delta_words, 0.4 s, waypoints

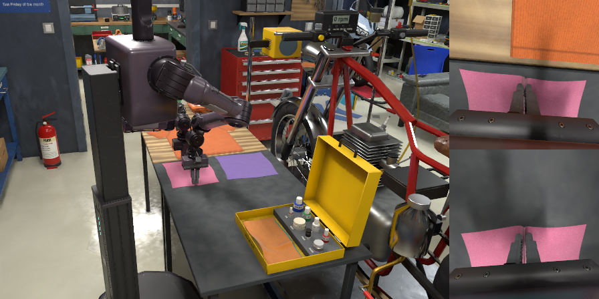R -112 884 1559, 0 100 0, -95 0 -31, 6. L -177 884 1755, 0 100 1, 95 -1 31, 3. Base. Camera 897, 1 42 91, 100 -2 0

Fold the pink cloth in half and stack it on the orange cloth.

R down 2 tipaway 0 open 2 L left 1 down 2 tipnear 1 close 1 B500499500
